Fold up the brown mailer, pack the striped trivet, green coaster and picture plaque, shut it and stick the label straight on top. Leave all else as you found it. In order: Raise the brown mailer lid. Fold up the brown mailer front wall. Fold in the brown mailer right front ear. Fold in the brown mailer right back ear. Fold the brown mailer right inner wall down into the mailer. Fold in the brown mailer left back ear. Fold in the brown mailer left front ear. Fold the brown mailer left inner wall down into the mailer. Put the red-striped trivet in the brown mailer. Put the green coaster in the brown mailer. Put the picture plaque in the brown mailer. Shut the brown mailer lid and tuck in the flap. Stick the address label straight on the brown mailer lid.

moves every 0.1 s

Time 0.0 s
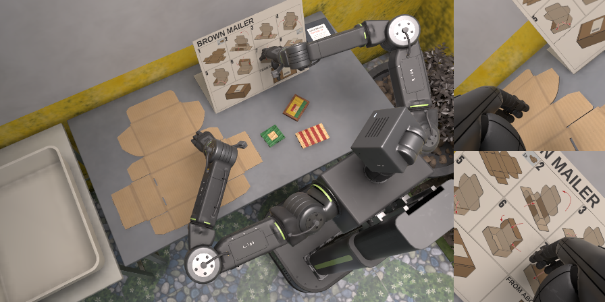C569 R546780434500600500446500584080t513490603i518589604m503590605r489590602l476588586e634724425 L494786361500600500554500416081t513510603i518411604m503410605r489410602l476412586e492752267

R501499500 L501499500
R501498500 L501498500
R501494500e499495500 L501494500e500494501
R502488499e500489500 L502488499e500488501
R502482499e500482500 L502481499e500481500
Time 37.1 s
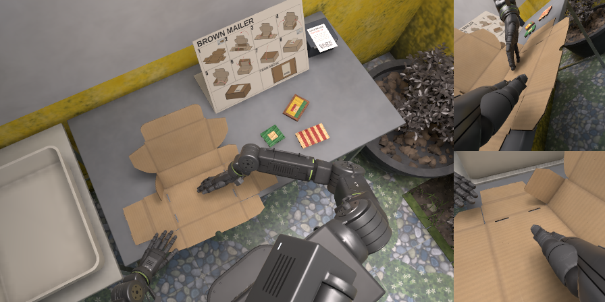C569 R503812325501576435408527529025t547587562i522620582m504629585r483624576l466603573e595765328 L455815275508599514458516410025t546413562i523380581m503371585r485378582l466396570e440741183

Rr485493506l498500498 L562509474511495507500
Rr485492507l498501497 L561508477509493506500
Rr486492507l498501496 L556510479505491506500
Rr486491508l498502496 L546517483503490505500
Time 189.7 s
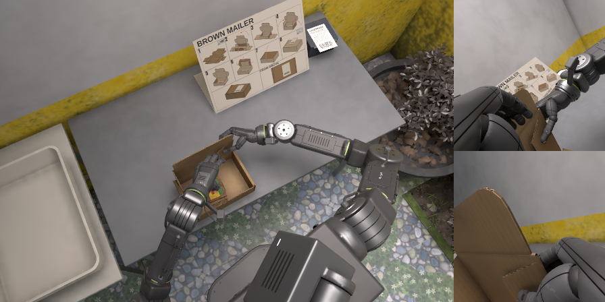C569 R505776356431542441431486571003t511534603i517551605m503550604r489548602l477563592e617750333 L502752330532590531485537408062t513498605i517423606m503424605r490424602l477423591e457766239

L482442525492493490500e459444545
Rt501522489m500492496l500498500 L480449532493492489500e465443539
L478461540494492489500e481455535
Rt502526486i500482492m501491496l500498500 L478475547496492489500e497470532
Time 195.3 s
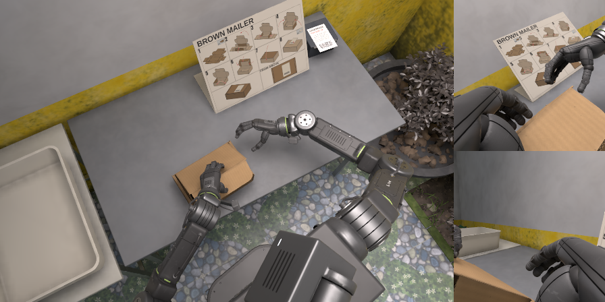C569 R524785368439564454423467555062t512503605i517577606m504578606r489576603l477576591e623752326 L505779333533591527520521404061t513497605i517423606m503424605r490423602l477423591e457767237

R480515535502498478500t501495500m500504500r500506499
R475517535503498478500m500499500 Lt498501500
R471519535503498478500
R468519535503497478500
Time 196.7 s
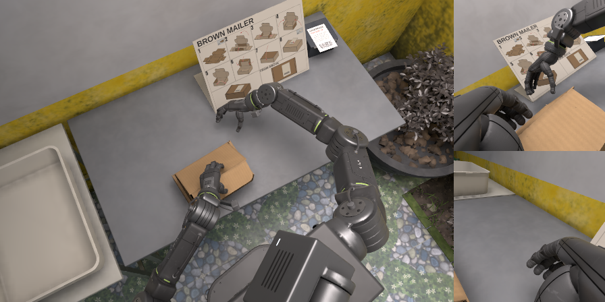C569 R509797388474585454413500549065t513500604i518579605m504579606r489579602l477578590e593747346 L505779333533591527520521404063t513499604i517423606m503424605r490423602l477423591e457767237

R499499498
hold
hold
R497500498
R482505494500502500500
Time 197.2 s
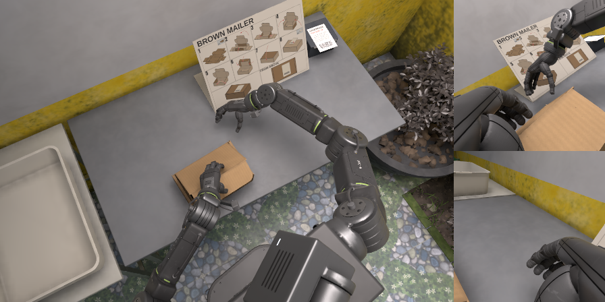C569 R508797388474585454413500550065t513500604i518579605m504579606r489579602l477578590e593747346 L505779333533591527520521404063t512498605i517423606m503424605r490423602l477423591e457767237

R466510489500503500500 Lt499497500
R456513482
R453512476e470507497
R457509472
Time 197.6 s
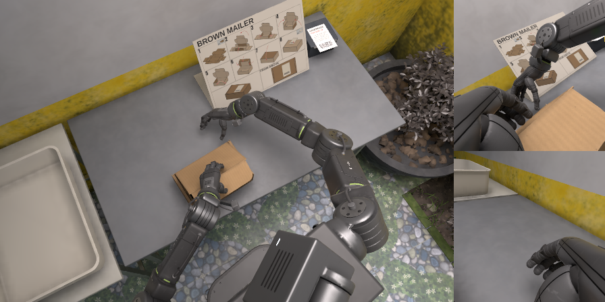C569 R495801383473585454414500552066t513500604i518579605m504579606r489579602l477578590e584750345 L505779333533591527520521404062t512497605i517423606m503424605r490423602l477423591e457767237

R462506471
R470504472
R476502473 L501500500501500501500
R483501474 L502504502502499503500
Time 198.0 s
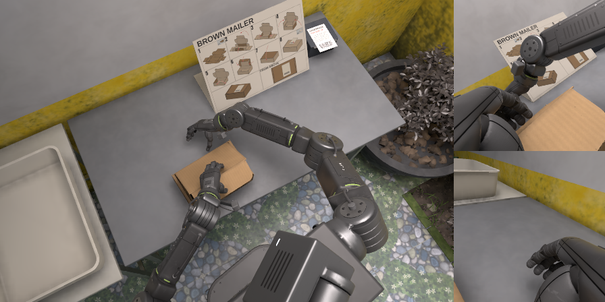C569 R482804372473585455414500552066t513500604i518579605m504579606r489579602l477578590e578752344 L505779333532591527520521404061t512497605i517423606m503424605r490423602l477423591e457767237

R488500477 L504509505504497506500
R493500484 L504512508504496509500t499499500
Rt501498500 L503513509503496510500
L499512510501496510500t500497500
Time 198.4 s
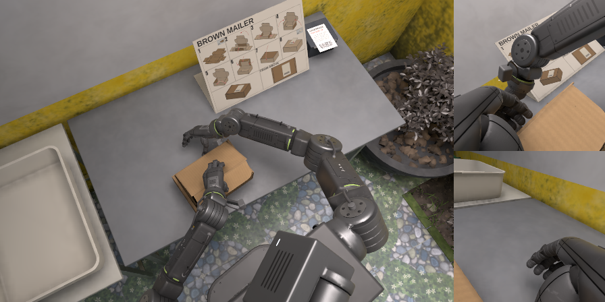C569 R480804367473585455414500552063t511503605i518579605m504579606r489579602l477578590e577753343 L505784336521592531522527406065t512500604i517423606m503424605r490423602l477423591e461769238

Rt502496500 L497511510499497509500
R501499498500501500500t503495500 L497507508499498506500
Rt503494500 Lt500493501
Rt504494499 L499501501500499501500
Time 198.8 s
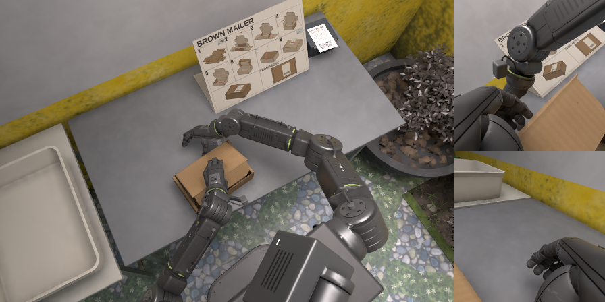C569 R480804367472585455415500552063t510503605i518579605m504579606r489579602l477578590e578753343 L504786339515594530522527406065t512501604i517423606m503424605r490423602l477423591e463769241

Lt500492501
Rt505493499 Lt501492500
Lt501492500
Rt506492499 Lt500492500
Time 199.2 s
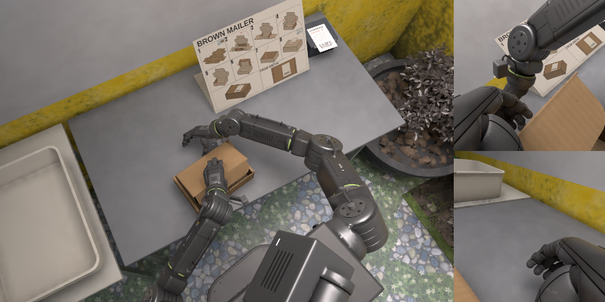C569 R480804367472585455415500552064t511502605i518579605m504579606r489579602l477578590e578753343 L504786339514594530523527406063t513499604i517423606m503424605r490423602l477423591e463769241

hold
Rt506492499 Lt499493501
hold
hold
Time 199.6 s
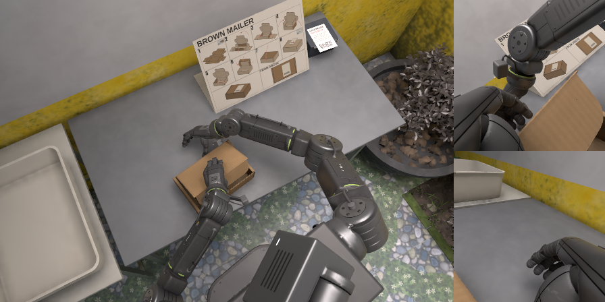C569 R480804367472585455415500552065t513501605i518579605m504579606r489579602l477578590e578753343 L504786339514594530523527406061t514497605i517423606m503424605r490423602l477423591e464769241

hold
Rt504493499 Lt498494500
L502501499501499501500
L504505499503495503500t498495500
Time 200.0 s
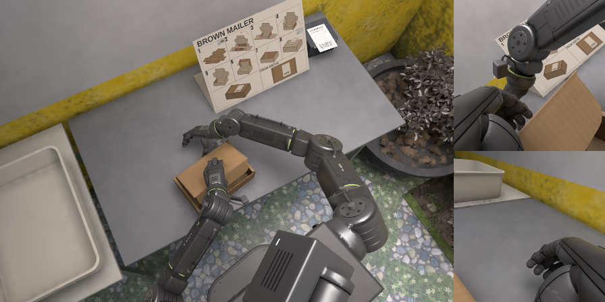C569 R480804367472585455415500552066t513500605i518579605m504579606r489579602l477578590e578753343 L504786339513594531523527407060t513496604i517423606m503424605r490423602l477423591e464770241

Rt504493499 L505509499505493504500
R501499499t504493499 L505512498506494504500
L505513496505496503500
L505513495504498502500t499496501i500501500
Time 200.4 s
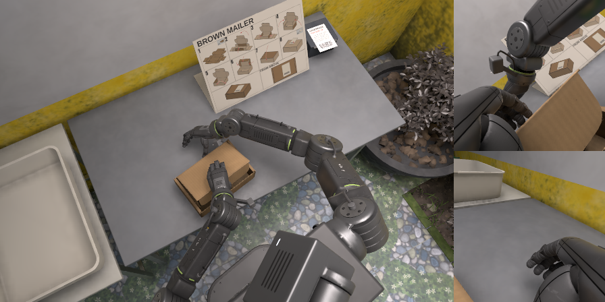C569 R480804367472585455415500552067t514499605i518579605m504579606r489579602l477578590e578753343 L506790338507593537528534410061t512497604i517422606m503423605r490423602l477423591e469773239

R500499499t503494499 L504510495503499501500
Rt502494499 Lt500496500i501502499
Lt501497500i500501500r500501500l500501500
Rt502495499 Lt501492500i500504500m500503500r500504500l500503501
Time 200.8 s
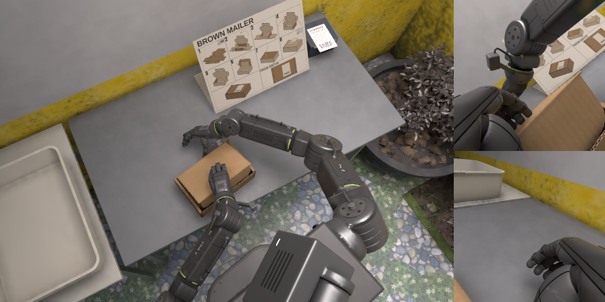C569 R479804367472585455415500552068t514498605i518579605m504579606r489579602l477578590e578753343 L507792337506592539528536411064t512499604i518422605m503422605r490424602l477425592e470774236

Li500504501
Rt501496499 Lr500504500l500501500
L501501498499500500500t500496500i500502500m500502500r500501500l500499500
Rt501497499 L502502495497500501500t500501500i500499500m500499500r500499500
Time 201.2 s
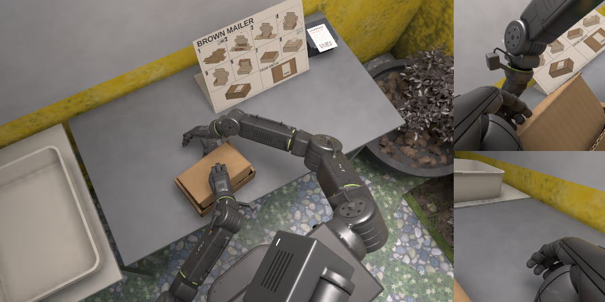C569 R479804367472585455415500552068t514498604i518579605m504579606r489579602l477578590e578753343 L507792337505592539528536411064t513499604i518422605m503422605r490426602l478428592e470774236

L503503494495499501500t500502500r500498500l500497499
L503502494495499501500t499502500i500498500m500498500r500497500l500497499
Rt500499500 L503501494495499501500t499502500i500498500m500498500r500497500l500497499
L503501493494500501500t500503500i500498500m500498500r500497500l499496499
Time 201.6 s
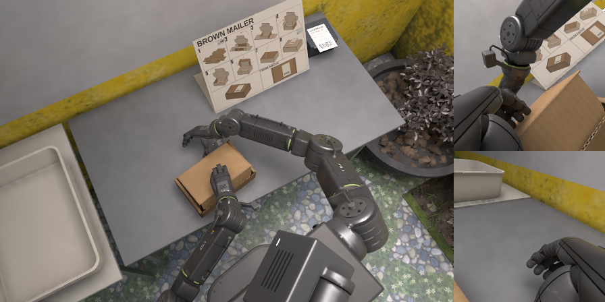C569 R480804367472585455415500552069t514497604i518579605m504579606r489579602l477578590e578753343 L508793335503594534529531410072t512502604i518417605m503417605r489421602l478425592e471774237

Rt499501500 L503501494494500500500t500507500i500494500m500493501r500492500l499490496
Rt499503500 L503502494494499500500t500508499i500493499m500491500r500489500
L502504496495499501500i500494498m500492500r500490500l500493496
Rt499502501 L501509497r500495500l499495497
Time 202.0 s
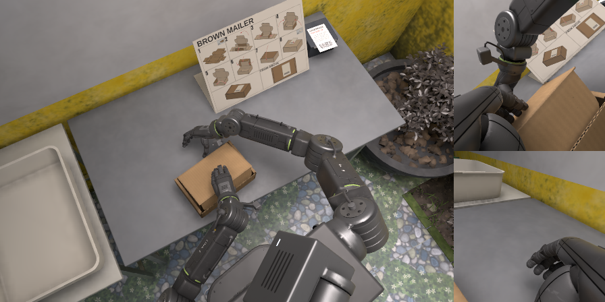C569 R480804367472585455415500552067t513499604i518579605m504579606r489579602l477578590e578753343 L509794334502596528529526408081t512510604i518408603m503407605r489409602l477416588e472774238

L501513498r500499500
L500517498i500501500m500502501r500501500l499496498e499500498
L500521499i500503501m500504501r500502500
L500518500i500503501m500505501
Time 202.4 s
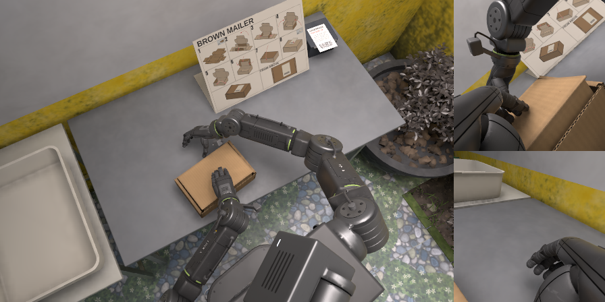C569 R480804367472585455415500552066t513500605i518579605m504579606r489579602l477578590e578753343 L509799333502596527529526408081t512510603i518411604m504407605r489410602l476413586e472774238

L500513499m500504501
hold
Lm500504501
L500501499
Li500496499m500505501
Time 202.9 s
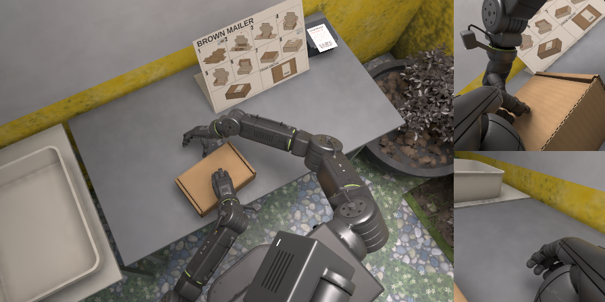C569 R480804367472585455415500552066t513500605i518579605m504579606r489579602l477578590e578753343 L509801333502596527529526408081t512510603i518414605m504407605r489410602l476412586e473775237

Lm499506501
Lm499506501
Lm499507501
R503494504t500504500i500493500m500495500r500494500l500489502 L500492499t500495501i500506501m500510501r500506500l500504502
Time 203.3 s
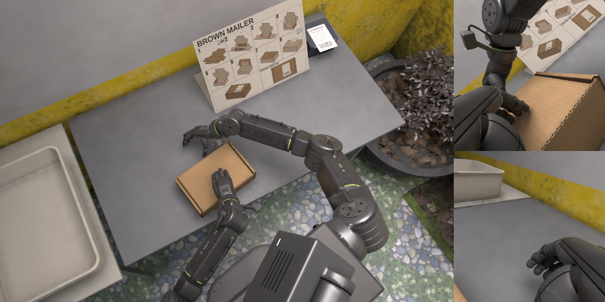C569 R480804367472585455415500552066t513500605i518579605m504578606r489579602l477577590e578753343 L509801333502596527529526408081t512510603i518411604m503408605r489410602l476412586e473775237

R507485514t500510500i500488500m500489500r500488500l500484502 L500477498t500490501i500512501m500514501r500512500l500508504
R515477524t500510500i500487500m500488500r500487500l500491501 L496463495499502499500t500487501i500511500m500513500r500513500l500508504
R525474529t500510500i500488500m500488500r500488500l500496500 L487459491497505500500t500488500i500507499m500511500r500513500l500506503e477489506
R535473530t500510499i500495500m500494499r500495500l500498500 L474463486495509501500t500489500i500508499m500512500r500513500l501508502
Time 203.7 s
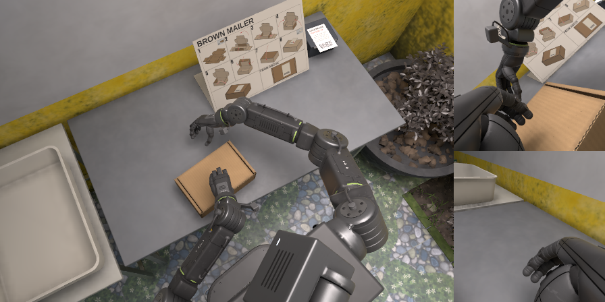C569 R486796376472585455415500552039t513512605i518563605m504564606r489563602l477564592e581750345 L506790332503597525526523406057t512495605i517425605m503426605r489427602l476422591e469773238

R544474530t500509500i500495500m500494500r500495500 L460470482492513501500t500489500i500512500m500512500r500512500l501511502
R551474526501500500500t500508499i499494499m500496499e538483507 L452476478491516501500t500488500i500512500m500512500r500511500l500511501
R557474520504500501500t499500500i500498500m500498500r500498500e547482503 L446481476490518501500t500497500i500502500m500501500r500503500l500507500
R561474510508501503500t500505499i500498500m500498500e559481497 L444484475489519501500t502483497i500508499m500505499r500503500l500507500
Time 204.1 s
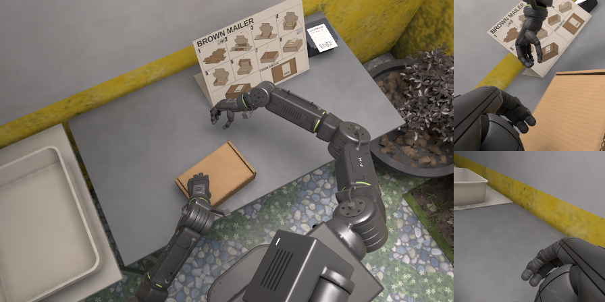C569 R505787385471586458415497553027t513519604i518559605m504560605r489560602l477562592e594744348 L489782324505599513506513401036t512485605i517436605m503436605r489438602l477434592e452764234

R563475499512502504500t500499500i500502500m500500501e569478489 L443485475489519501500t500498500i500504500m500503500l500502500
R563477487516502505500i500501500e575470483 L443486475489519501500t500497500i500503500m500502500l500503500
R562477477519503506500 L442485475489518501500t501485496i500509498m500506499
R559478470520503507500m500500499 L452487480491515501500t500502500i501500500m500501500
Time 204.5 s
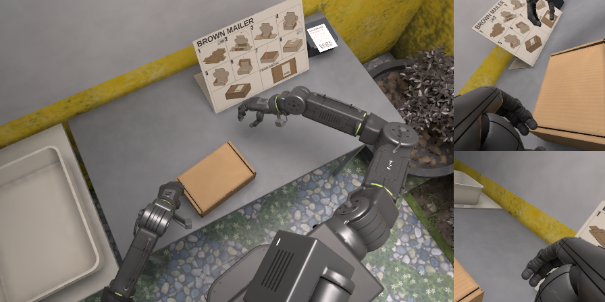C569 R527779382464591478418480554028t513519604i518560605m504560606r489560602l477562592e621733342 L469777315505600499483499401016t513472603i517445604m503442605r489439602l477438592e436750226

R556479466521502507500 L471492487495509500500i500498501
R544483471517501506500
R525490482
L499499500
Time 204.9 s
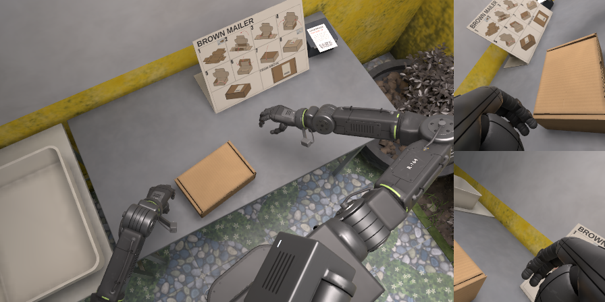C569 R541773374458591496421466550028t513519604i518560605m504560605r489560602l477562592e637709336 L464776313505600496478497402028t513481604i517440606m503440605r489439602l477438592e433745223

R501500497500500500500
hold
hold
R500499498
